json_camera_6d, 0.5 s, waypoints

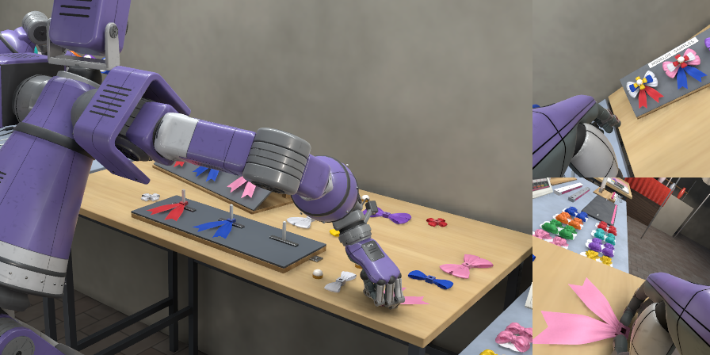R 228 253 1448, 5 93 37, 57 27 -77, 5, tips 17 31 107, 18 59 108, 6 43 73, -10 40 65. L -497 -209 1967, -3 95 32, -62 23 -75, 96, tips 15 12 123, 21 -106 124, 4 -106 125, -13 -107 122. Base. Camera 690, 3 -95 -32
{"right": {"position": [0.228, 0.253, 1.448], "rotation": [0.818, -0.246, 0.520, 0.574, 0.274, -0.772], "gripper": 0.005, "thumb": [0.017, 0.031, 0.107], "index": [0.018, 0.059, 0.108], "middle": [0.006, 0.043, 0.073], "ring": [-0.010, 0.040, 0.065]}, "left": {"position": [-0.497, -0.209, 1.967], "rotation": [0.787, 0.216, -0.577, -0.616, 0.234, -0.752], "gripper": 0.096, "thumb": [0.015, 0.012, 0.123], "index": [0.021, -0.106, 0.124], "middle": [0.004, -0.106, 0.125], "ring": [-0.013, -0.107, 0.122]}, "base": [0.000, 0.000, 0.000]}

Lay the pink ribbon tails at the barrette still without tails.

{"right": {"position": [0.220, 0.194, 1.442], "rotation": [0.708, -0.299, 0.640, 0.705, 0.246, -0.665], "gripper": 0.005, "thumb": [0.017, 0.031, 0.107], "index": [0.018, 0.058, 0.108], "middle": [0.006, 0.043, 0.073], "ring": [-0.010, 0.041, 0.065]}, "left": {"position": [-0.497, -0.209, 1.967], "rotation": [0.787, 0.216, -0.577, -0.616, 0.234, -0.752], "gripper": 0.096, "thumb": [0.015, 0.012, 0.123], "index": [0.021, -0.106, 0.124], "middle": [0.004, -0.106, 0.125], "ring": [-0.013, -0.107, 0.122]}, "base": [0.000, 0.000, 0.000]}
